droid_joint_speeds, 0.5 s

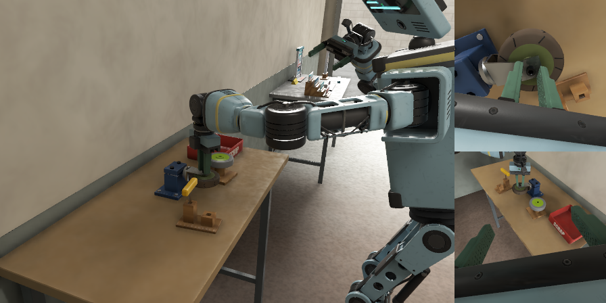R joints 84 39 -32 134 -97 72 4, 385 -55 416, 37 83 -41, 92 -27 28, 110. L joints 96 56 -82 75 -95 87 -91, 544 443 110, 0 0 -100, -95 33 0, 22. Torso joints 477. Base. Camera -107 1252 593, 53 -76 -38, -81 -58 3

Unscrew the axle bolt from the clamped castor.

[0.00, 0.00, 0.00, 0.00, 0.00, 0.00, 0.00, 0.00, 0.00, -0.01, 0.01, -0.01, 0.00, 0.01, -2.12, 0.80, 0.000, 0.000, 0.000, 0.000]
